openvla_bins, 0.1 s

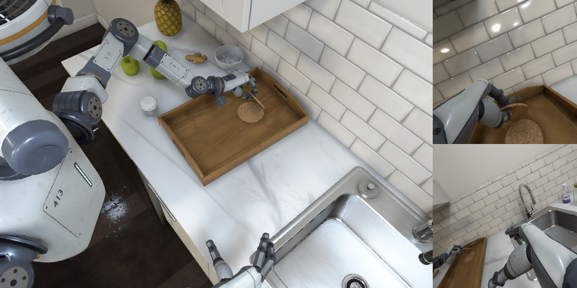R 46 207 650, -1 -53 85, 99 -11 -5, 96, tips 15 -12 123, 21 106 124, 4 106 125, -13 107 122, -28 104 102. L 126 -176 1090, 58 37 73, -65 74 14, 1, tips 15 -36 124, 23 -52 125, 7 -53 125, -10 -43 56, -22 -42 50. Camera 1837, 0 -54 -84

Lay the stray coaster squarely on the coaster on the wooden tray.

128 128 128 128 128 128 255 128 128 128 128 128 128 128 128 128 128 128 128 128 128 128 129 130 130 128 128 128 0 128 128 128 128 128 128 128 128 128 128 128 128 128 128 128
